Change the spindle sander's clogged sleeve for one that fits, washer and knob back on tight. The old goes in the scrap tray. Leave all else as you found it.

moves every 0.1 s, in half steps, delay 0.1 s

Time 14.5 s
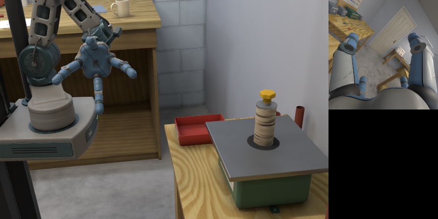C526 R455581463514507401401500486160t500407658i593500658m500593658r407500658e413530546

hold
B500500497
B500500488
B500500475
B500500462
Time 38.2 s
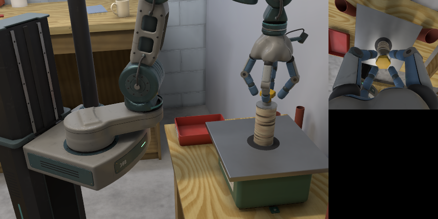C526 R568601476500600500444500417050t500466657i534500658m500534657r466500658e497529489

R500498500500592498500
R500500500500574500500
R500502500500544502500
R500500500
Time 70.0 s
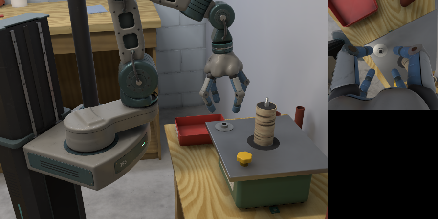C526 R543616499510599494537491408078t500452657i549500657m500548658r451500657e469528498

R500450500499536490500
R498450500499536490500
R500452500498536488500
R502454500498536488500
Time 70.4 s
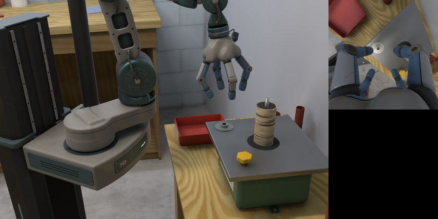C526 R543605499516598490510488401078t500452657i549500657m500548658r451500657e463529499

R504456497500536488500
R505460493500534488500
R509464491500534488500
R512468488502536488500
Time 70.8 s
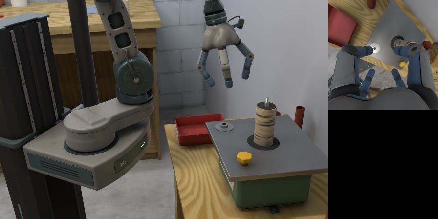C526 R545596497522596485479490403078t500452657i549500657m500548658r451500657e460529500

R516474486502536488500
R518478481502534486500
R521482479504534485500
R525486476504534485500
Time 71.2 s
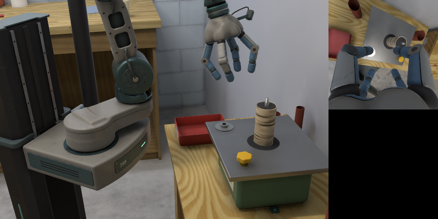C526 R548591494527595482457495410078t500452657i549500657m500548658r451500657e461528501

R529490474504534485500
R532496471504534485500
R532498469506532483500
R534498467506532483500
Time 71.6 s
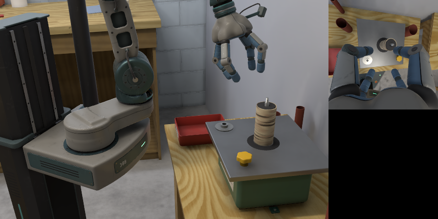C526 R555590488532592478435504424078t500452657i549500657m500548658r451500657e464528501

R534500467508534483500
R536502469508532483500e517498504
R534502469508532483500
R529506474507532481500
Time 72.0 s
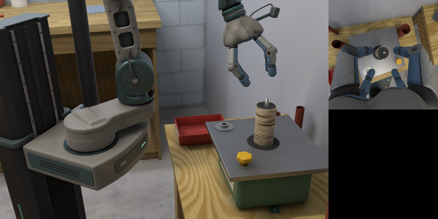C526 R563590481537589474420517443078t500452657i549500657m500548658r451500657e468528501

R523516476509532480500
R516526484509530480500
R509534491509530480500
R504542497510528482500
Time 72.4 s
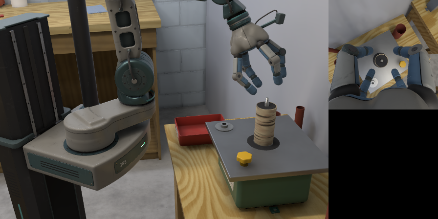C526 R567596477544585470412534467078t500452657i549500657m500548658r452500657e469527501

R500550500508522487500
R498556500503512492500
R498558500501504496500
R500556500
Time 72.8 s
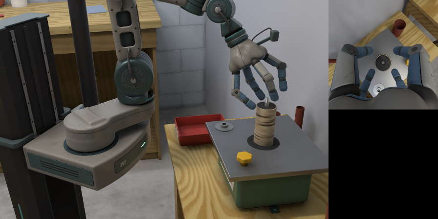C526 R567607477546583469411539476078t500452657i549500657m500548658r452500657e471527502

R500556500
R500552500
R498542500
R498524500500500500500
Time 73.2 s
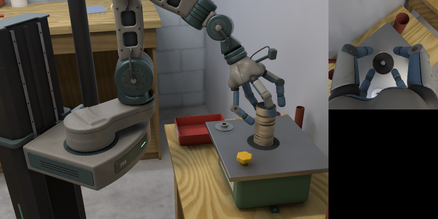C526 R567618477546583469411539476078t500452657i549500657m500548658r452500657e476527502

hold
R500500500
hold
Rt500504500i495500500m500495500r505500500
hold
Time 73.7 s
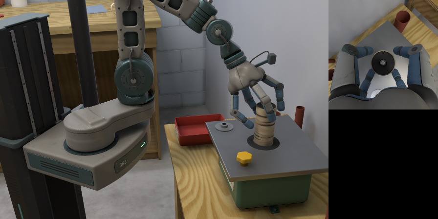C526 R567619477546583469411539476074t500454657i547500657m500546658r454500657e477527502

R500498500498498500500t500504500m500495500r505500500
R500500500498496502500t500504500i495500500m500495500r505500500
R500500500498496502500t500504500m500495500r505500500
R500500500498496500500t500504500i496500500m500495500r505500500
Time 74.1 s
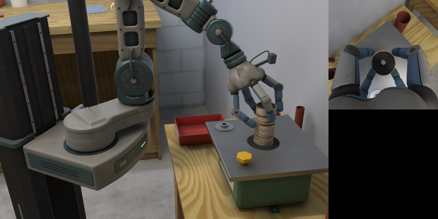C526 R567619477545584469411538473064t500458657i542500657m500541658r459500657e477527502

R500500500498496500500t500504500i496500500m500495500r505500500
Rt500504500i496500500m500495500r505500500
R500498500498498502500t500504500i496500500m500499500r499500500
R500492500t500501500i498500500m500497499r502500499
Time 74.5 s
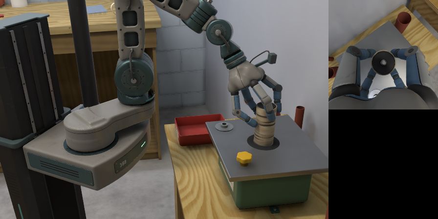C526 R567619477545583469412537471057t500462657i539500658m500538658r461500658e477527502

R500482500t500503499i494500498m500492497r508500498
R500468498i493500498m500491497r510500497
R500454500r508500498
R500438500t500503499m500493498
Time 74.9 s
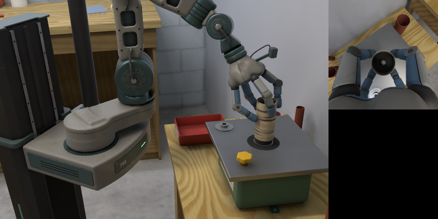C526 R567611477545584469412537471056t500462657i538500657m500537657r462500657e473527502

R500424498
R500418498
R500416498
R502416500
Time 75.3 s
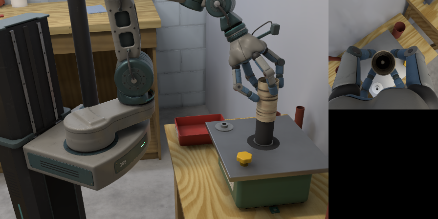C526 R567593477545584469412537470056t500462657i538500657m500537657r462500657e468528501

R500418502500498502500
R494428515501488508500
R484442533502478514500
R475466552501470518500
